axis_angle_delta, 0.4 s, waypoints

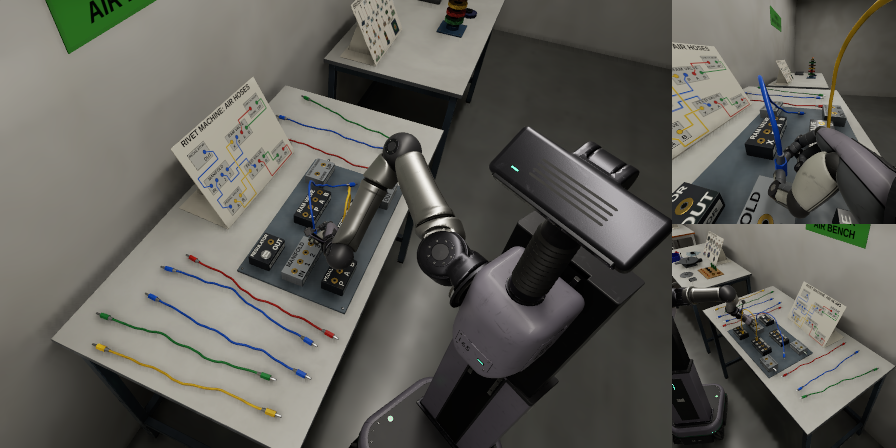R 137 -551 94, 30 -69 -65, -92 -40 0, 1, tips 13 29 91, 16 49 93, 5 38 53, -9 36 47. Base. Camera 606 153 1118, -40 -51 -76, -81 58 4

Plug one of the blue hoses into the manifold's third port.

position: 0.0 0.0 0.0; gripper: 0.0; thumb: 0.5 2.5 -2.0; index: 0.6 -2.5 -2.2; middle: 0.0 0.0 0.0; ring: 0.0 0.0 0.0
base: 0.0 0.0 0.0
